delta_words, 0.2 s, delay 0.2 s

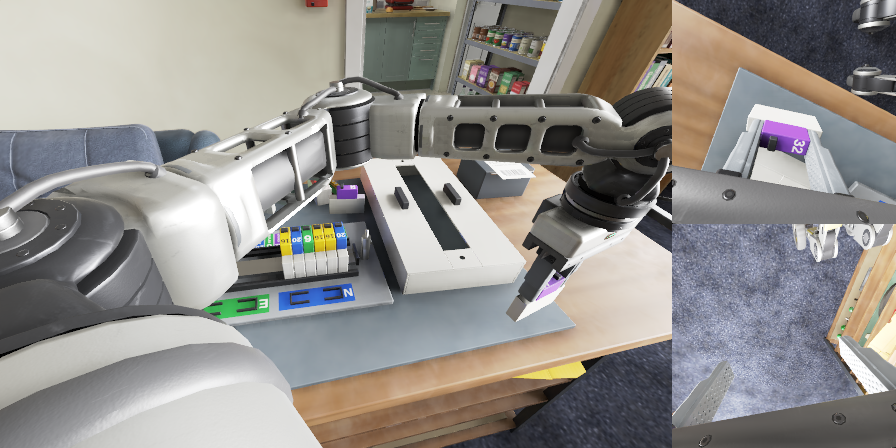R 430 108 -183, 0 100 0, -66 0 75, 110. L 274 313 250, 0 100 0, -91 1 -42, 42. Base. Head 49 40. Camera 409, 0 64 77, 100 0 0

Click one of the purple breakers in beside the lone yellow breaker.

R right 0 L left 82 up 49 away 21 ccw 16 close 13 B500500500 E500500
